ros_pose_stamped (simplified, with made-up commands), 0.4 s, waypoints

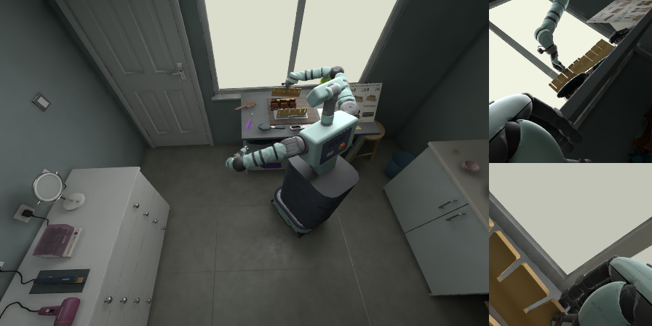R 676 -253 937, 8 -5 -100, 85 -51 9, 0, tips 13 32 105, 19 45 105, 3 44 106. L 463 296 706, 35 -61 -71, -24 68 -69, 18, tips 13 -24 105, 18 -55 105, 3 -55 106. Base. Camera -398 812 1996, 49 -28 -82, -54 -84 -4
right_pose: {position: {x: 0.6757, y: -0.2527, z: 0.9368}, orientation: {x: 0.870, y: 0.491, z: 0.022, w: 0.041}}
right_gripper: {position: 0.0000}
right_thumb: {thumb_x: 0.0130, thumb_y: 0.0318, thumb_z: 0.1048}
right_index: {index_x: 0.0185, index_y: 0.0447, index_z: 0.1048}
right_middle: {middle_x: 0.0033, middle_y: 0.0438, middle_z: 0.1056}
left_pose: {position: {x: 0.4626, y: 0.2956, z: 0.7061}, orientation: {x: -0.180, y: 0.908, z: -0.358, w: 0.124}}
left_gripper: {position: 0.0182}
left_thumb: {thumb_x: 0.0129, thumb_y: -0.0239, thumb_z: 0.1047}
left_index: {index_x: 0.0175, index_y: -0.0547, index_z: 0.1054}
left_middle: {middle_x: 0.0029, middle_y: -0.0548, middle_z: 0.1057}
base: {forward: 0.0000, left: 0.0000, turn_left: 0.000}

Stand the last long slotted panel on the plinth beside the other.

right_pose: {position: {x: 0.5403, y: -0.2043, z: 0.9257}, orientation: {x: 0.872, y: 0.488, z: 0.019, w: 0.035}}
right_thumb: {thumb_x: 0.0145, thumb_y: 0.0469, thumb_z: 0.0989}
right_index: {index_x: 0.0174, index_y: 0.0370, index_z: 0.1015}
right_middle: {middle_x: 0.0037, middle_y: 0.0373, middle_z: 0.1024}
left_pose: {position: {x: 0.4626, y: 0.2956, z: 0.7059}, orientation: {x: -0.180, y: 0.908, z: -0.357, w: 0.124}}
left_gripper: {position: 0.0183}
left_thumb: {thumb_x: 0.0128, thumb_y: -0.0242, thumb_z: 0.1046}
left_index: {index_x: 0.0176, index_y: -0.0553, index_z: 0.1052}
left_middle: {middle_x: 0.0029, middle_y: -0.0547, middle_z: 0.1057}
base: {forward: 0.0000, left: -0.0002, turn_left: 0.000}
